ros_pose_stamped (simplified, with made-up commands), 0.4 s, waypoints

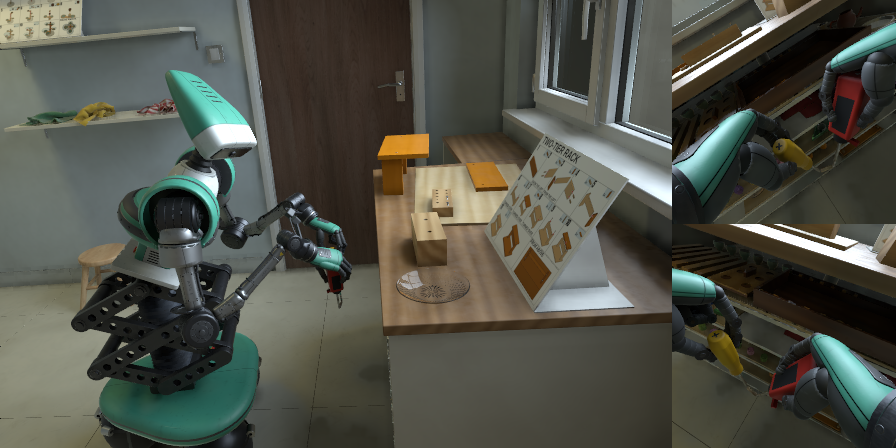R 523 -49 600, 6 42 -90, 100 -2 5, 26, tips -4 25 121, 22 58 123, 5 74 125, -13 77 121, -28 70 109. L 533 57 610, 8 -27 -96, -94 30 -16, 16, tips 16 -30 124, 25 -64 126, 6 -58 124, -10 -43 56, -22 -42 50. Base. Camera 478 -1428 1291, 5 93 -36, 99 -8 -9
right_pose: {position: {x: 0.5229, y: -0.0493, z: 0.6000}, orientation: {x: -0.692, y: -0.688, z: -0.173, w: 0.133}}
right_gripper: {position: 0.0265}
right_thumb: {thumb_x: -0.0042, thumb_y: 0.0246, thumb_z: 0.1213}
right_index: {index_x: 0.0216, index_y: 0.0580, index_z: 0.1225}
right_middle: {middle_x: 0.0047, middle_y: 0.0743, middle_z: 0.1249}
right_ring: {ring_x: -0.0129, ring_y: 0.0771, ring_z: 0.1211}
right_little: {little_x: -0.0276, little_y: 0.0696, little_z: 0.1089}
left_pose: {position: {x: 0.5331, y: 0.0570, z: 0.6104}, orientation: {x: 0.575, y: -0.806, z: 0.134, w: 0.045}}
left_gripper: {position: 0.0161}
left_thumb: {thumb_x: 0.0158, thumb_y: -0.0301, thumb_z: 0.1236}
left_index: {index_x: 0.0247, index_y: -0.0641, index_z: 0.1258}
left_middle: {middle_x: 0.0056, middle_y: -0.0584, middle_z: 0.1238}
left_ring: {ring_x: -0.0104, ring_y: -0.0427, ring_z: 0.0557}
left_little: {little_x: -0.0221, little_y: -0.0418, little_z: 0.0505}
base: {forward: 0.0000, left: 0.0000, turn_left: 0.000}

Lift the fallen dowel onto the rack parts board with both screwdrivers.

right_pose: {position: {x: 0.5239, y: -0.0493, z: 0.6038}, orientation: {x: -0.691, y: -0.688, z: -0.177, w: 0.134}}
right_gripper: {position: 0.0120}
right_thumb: {thumb_x: 0.0091, thumb_y: 0.0685, thumb_z: 0.1026}
right_index: {index_x: 0.0202, index_y: 0.0521, index_z: 0.1199}
right_middle: {middle_x: 0.0054, middle_y: 0.0521, middle_z: 0.1164}
right_ring: {ring_x: -0.0132, ring_y: 0.0691, ring_z: 0.1195}
right_little: {little_x: -0.0215, little_y: 0.0684, little_z: 0.1082}
left_pose: {position: {x: 0.5334, y: 0.0558, z: 0.6134}, orientation: {x: 0.575, y: -0.804, z: 0.141, w: 0.052}}
left_gripper: {position: 0.0010}
left_thumb: {thumb_x: 0.0224, thumb_y: -0.0733, thumb_z: 0.0995}
left_index: {index_x: 0.0190, index_y: -0.0297, index_z: 0.1071}
left_middle: {middle_x: 0.0056, middle_y: -0.0454, middle_z: 0.1179}
left_ring: {ring_x: -0.0106, ring_y: -0.0429, ring_z: 0.0556}
left_little: {little_x: -0.0215, little_y: -0.0415, little_z: 0.0510}
